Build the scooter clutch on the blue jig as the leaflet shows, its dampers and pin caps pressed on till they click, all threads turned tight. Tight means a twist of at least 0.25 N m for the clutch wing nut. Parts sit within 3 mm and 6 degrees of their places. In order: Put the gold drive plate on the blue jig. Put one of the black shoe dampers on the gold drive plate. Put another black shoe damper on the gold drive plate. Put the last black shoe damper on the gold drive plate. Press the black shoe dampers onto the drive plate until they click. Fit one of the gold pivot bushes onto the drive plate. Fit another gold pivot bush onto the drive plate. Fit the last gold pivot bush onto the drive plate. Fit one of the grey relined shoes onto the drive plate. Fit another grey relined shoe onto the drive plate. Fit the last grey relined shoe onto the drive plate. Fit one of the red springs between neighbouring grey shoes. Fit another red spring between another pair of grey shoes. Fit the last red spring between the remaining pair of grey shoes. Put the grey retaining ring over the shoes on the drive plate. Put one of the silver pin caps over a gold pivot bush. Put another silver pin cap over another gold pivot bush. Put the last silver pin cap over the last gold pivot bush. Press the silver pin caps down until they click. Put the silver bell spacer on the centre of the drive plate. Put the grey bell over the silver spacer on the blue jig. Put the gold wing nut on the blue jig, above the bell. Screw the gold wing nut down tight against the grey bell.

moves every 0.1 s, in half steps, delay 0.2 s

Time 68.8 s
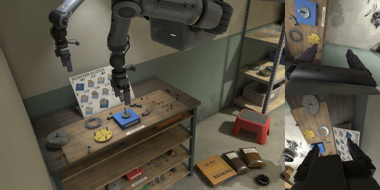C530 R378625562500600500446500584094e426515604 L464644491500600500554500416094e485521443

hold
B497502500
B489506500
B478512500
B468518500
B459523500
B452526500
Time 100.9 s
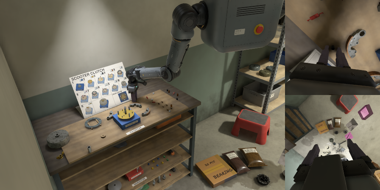C530 R703635662500600500598500521094e726526602 L470718608500600500471500404026e530634548

hold
L500500500500500500497
L500500500500500500497
L500500500500500500497
L500500500500500500497
hold
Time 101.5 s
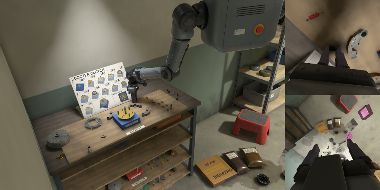C530 R704635662500600500598500521094e726526602 L470718608500600500471500404020e530634548

L500500500500500500497
hold
L500500500500500500497
hold
L500500500500500500497
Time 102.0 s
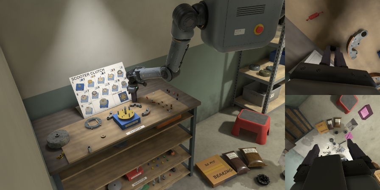C530 R704635662500600500598500521094e726526602 L470718608500600500471500404014e530634548

hold
L500500500500500500497
hold
hold
hold
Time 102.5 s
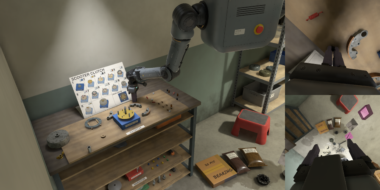C530 R704635662500600500598500521094e726526602 L470718608500600500471500404009e530634548

L500500500500500500497
hold
hold
L500484500
L500466494
L498458466500498500500
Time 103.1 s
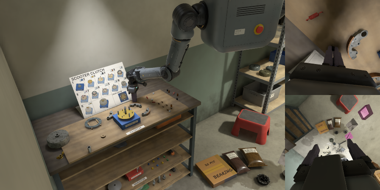C530 R704635662500600500598500521094e726526602 L470717608500600500471500404008e530634548

L496458432500494500500
L496460408500492500500
L496460400500492500500
L497458396500492498500
L495458393500492498500
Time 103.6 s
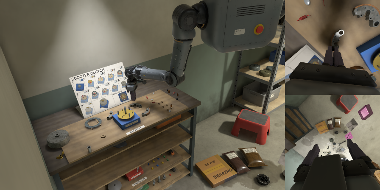C530 R704635662500600500598500521094e726526602 L469705590499600500476500403008e537639533

L495458395498490500500
L495460395498490500500
L494464397500490500500
L496472406500490500500
L497492426
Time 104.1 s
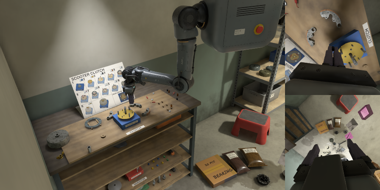C530 R703635662500600500598500521094e726526602 L467693559500600501485501401008e547640520

L497510446498498500500
L498518470
L499520488
L500512498
hold
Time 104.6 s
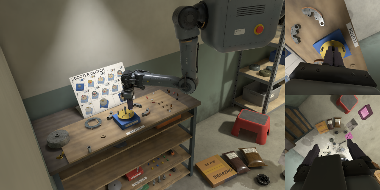C530 R704635662500600500598500521094e726526602 L467696549500600500487500401008e552639519

hold
hold
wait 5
L500502500
L500504502
L502508502
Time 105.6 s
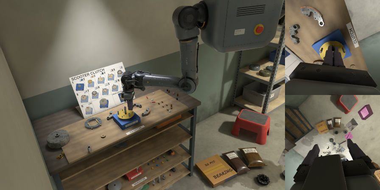C530 R703635662500600500598500521094e726526602 L467696549500600500487500401008e552639518

L502510500
L500510500
L500510500
L500510500
L500512500
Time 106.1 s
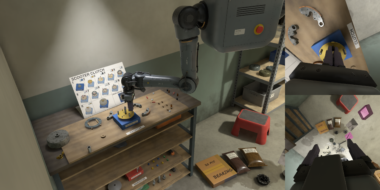C530 R703635662500600500598500521094e726526602 L467699549500600500487500401008e552639519

L498512500
L500510500
L500512500
L500500500
hold
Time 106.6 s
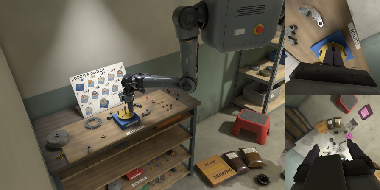C530 R703635662500600500598500521094e726526602 L467701549500600500487500401008e552639520

hold
L500500500500500500506
hold
L500500500500500500506
hold
L500504500
L500508500
